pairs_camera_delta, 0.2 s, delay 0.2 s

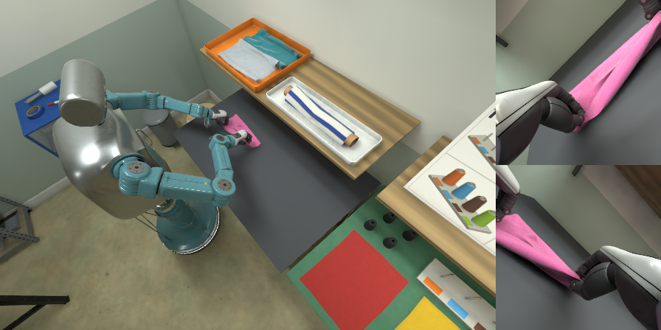R -13 -122 1258, 32 32 89, 69 -72 1, 0, tips 16 43 122, 20 58 125, 4 57 124. L -140 -239 1389, 16 48 86, -79 58 -17, 0, tips 14 -49 121, 20 -56 125, 4 -54 124. Base. Camera 1073, -13 -49 -86

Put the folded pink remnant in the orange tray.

R: position x=-1 y=-3 z=-3 rotation rx=-0.1 ry=+0.0 rz=+0.0 thumb thumb_x=+2 thumb_y=+20 thumb_z=-9 index index_x=+0 index_y=-18 index_z=-7 middle middle_x=+1 middle_y=-8 middle_z=-4 | L: position x=-4 y=+2 z=+4 rotation rx=-0.3 ry=-1.6 rz=-0.8 thumb thumb_x=+5 thumb_y=-16 thumb_z=-7 index index_x=+0 index_y=+18 index_z=-8 middle middle_x=+1 middle_y=+6 middle_z=-3
